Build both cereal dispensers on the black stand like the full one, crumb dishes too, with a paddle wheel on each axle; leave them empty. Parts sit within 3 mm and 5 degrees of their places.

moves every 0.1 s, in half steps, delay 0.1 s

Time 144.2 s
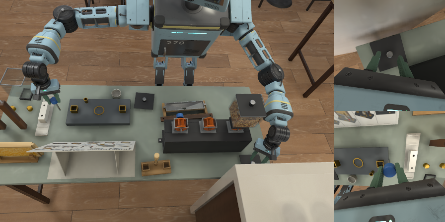C560 R390760403509599490404507474032e397700485 L637787345485594470411500545047e650727438

R607506478489500491500
R606508480487500490500
R606512483487500490500
R605516485487502490500
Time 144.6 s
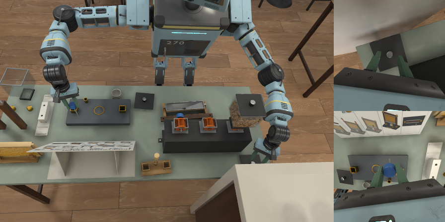C560 R414761398516597481404511474032e397700485 L637787345485594470411500545047e650727438

R605518485487502490500
R606520487487502490500
R608522488486502489500e503514480
R605524489486502489500e505514477
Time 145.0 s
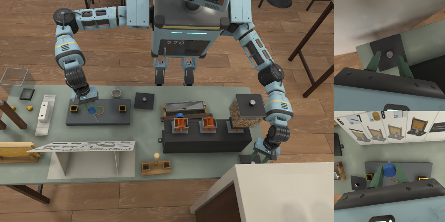C560 R438765395523593472405515474032e398704481 L637787345485594470411500545047e650727438

R602522490485502491500
R604526495486504489500
R604524495486504489500
R604524498483506490500
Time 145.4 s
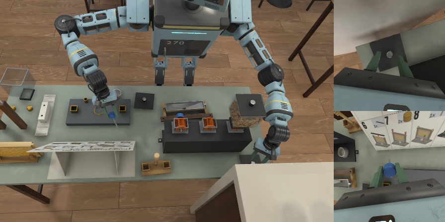C560 R461770393529587461405520474032e400710474 L637787345485594470411500545047e650727438

R605524501483506490500
R604522502482506487500
R603520504481508489500
R602518509481508489500
